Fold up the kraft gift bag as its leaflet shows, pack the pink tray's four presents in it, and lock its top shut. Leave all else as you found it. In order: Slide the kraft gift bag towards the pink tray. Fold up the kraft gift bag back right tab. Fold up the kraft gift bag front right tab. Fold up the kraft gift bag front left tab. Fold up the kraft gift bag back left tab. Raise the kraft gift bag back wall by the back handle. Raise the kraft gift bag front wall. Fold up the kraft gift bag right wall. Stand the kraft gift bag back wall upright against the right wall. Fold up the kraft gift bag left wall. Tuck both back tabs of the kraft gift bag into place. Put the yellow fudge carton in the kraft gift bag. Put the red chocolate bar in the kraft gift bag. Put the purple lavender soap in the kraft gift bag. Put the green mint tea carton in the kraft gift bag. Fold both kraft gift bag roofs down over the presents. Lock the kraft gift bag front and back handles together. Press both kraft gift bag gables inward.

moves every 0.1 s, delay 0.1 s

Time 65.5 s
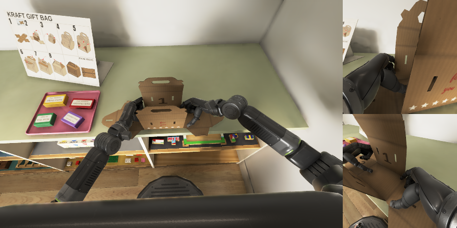C558 R515644338444580478464500593049t515503624i514592626m506544575r490541566l478539559e605607270 L474639346570553547518551416055t520500626i515403626m506456574r490460566l478460559e411626233 E498557

R506472489500504502500t498496500i501504500 L502510502t493504499r500500499
R512477477500508504500t504493500i501505499 L502510501t494503500i500502500m500500499l500500499
R518489465500512506500t506494500i501504499 Lr500500498
R521499458499515507500t505496500
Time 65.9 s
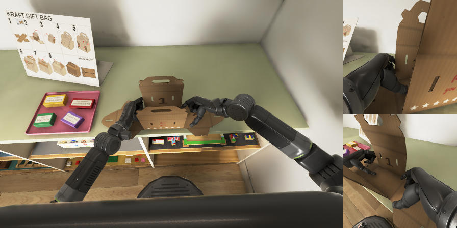C558 R518635331440578483472500596055t511500624i514595626m506544575r490541566l478539559e613604260 L474640346571553547518550415055t522499626i515403626m506456574r490460566l478460559e411626233 E498557

R522502455499516508500
R522502455499516508500
R521503457499515508500
R519505458499515508500e501485430
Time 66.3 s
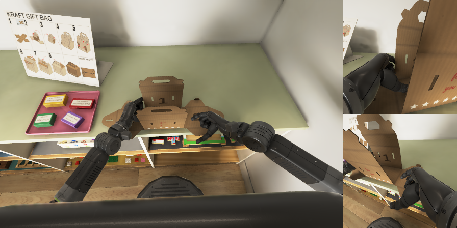C558 R526635314430571497494498600058t515497624i515597625m506544575r490541566l478539559e619599234 L474640346570554547517551416053t523498626i515404625m506456573r490460564l478460558e410626233 E498557

R518509459499515508500
R517517463499514506500
R512533476499509504500
R506545491499505502500
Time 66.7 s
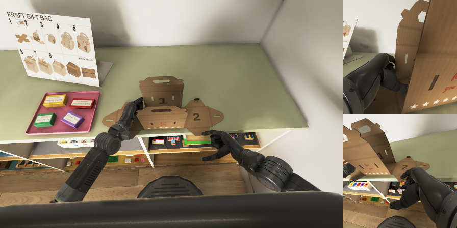C558 R533640299424564511514499599058t515497624i515597625m506544575r490541566l478539559e613595209 L474640346570554547517551416053t523498626i515404625m506456573r490460564l478460558e411626234 E498557

R502546504
R500538509
R500520507
R500507503 Lm500500499
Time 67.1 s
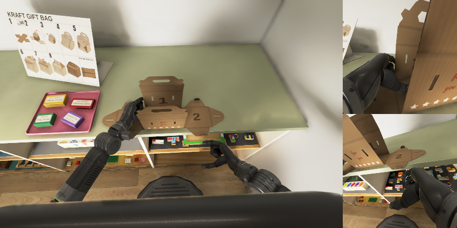C558 R533657299423563513516500599058t515497624i515597625m506544575r490541566l478539559e610601211 L474640346570554547517551416054t523499626i515404625m506456573r490460564l478460558e411626234 E498557

hold
hold
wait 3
R501500503
hold
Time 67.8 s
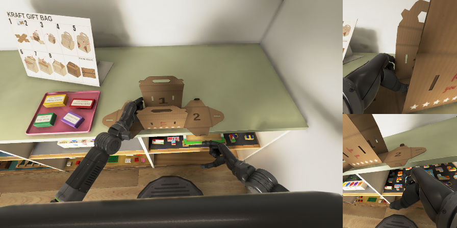C558 R534657299423563513516500599058t515497624i515597625m506544575r490541566l478539559e610601211 L474640346570554547517551416054t523499626i515404625m506456572r490460564l478460558e411626234 E498557

hold
hold
R500500514
R500498525
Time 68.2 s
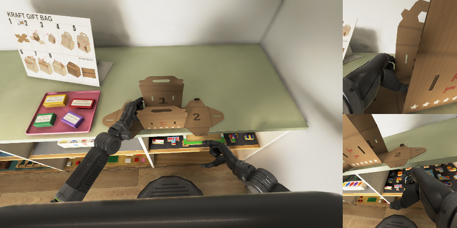C558 R534657300423563513516500599058t515497624i515597625m506544575r490541566l478539559e610602213 L474640346570554547517551416053t523498626i515404625m506456572r490460564l478460558e411626234 E498557

R501488522
R502477511
R501470503
R499468504
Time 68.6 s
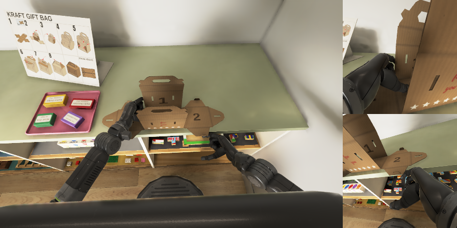C558 R534651307423563512516500599057t515497624i514595625m506544575r490541566l478539559e613601216 L474640346570554547517551416054t523499626i515404625m506456572r490460564l478460558e411626234 E498557

R494469508500498500500i501502500
R490469513500496500500i501502500e511496522
R487471520500493500500
R486474526500490500500
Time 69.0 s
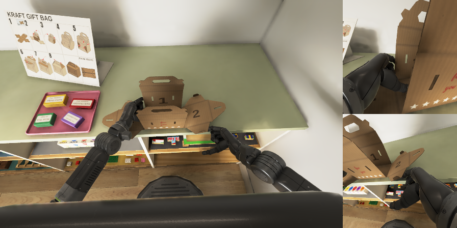C558 R532640309423563511514500599058t515497624i515597625m506544575r490541566l478539559e615599221 L474640346570554547517551416053t523498626i515404625m506456572r490460564l478460558e411626234 E498557

R485479533500490500500
R485486536500493501500
R484491537500495502500
R483493536500496503500
